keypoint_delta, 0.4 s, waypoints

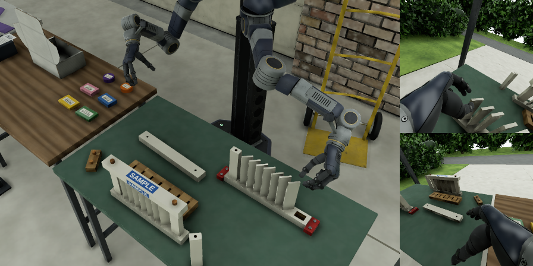R -255 925 1323, 53 77 -36, -57 0 -82, 96, tips 15 -12 123, 21 106 124, 4 106 125, -13 107 122, -28 104 102. L 319 944 765, -77 62 -16, -19 1 98, 22, tips 15 -28 124, 24 -65 126, 6 -66 125, -10 -40 66, -22 -39 59. Base. Camera 1109, -1 69 72, 100 2 0

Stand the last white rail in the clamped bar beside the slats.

R499402500501500501501500501 L506376501498499504500499495t500500500i500500500m500500500l501500500 B500500500
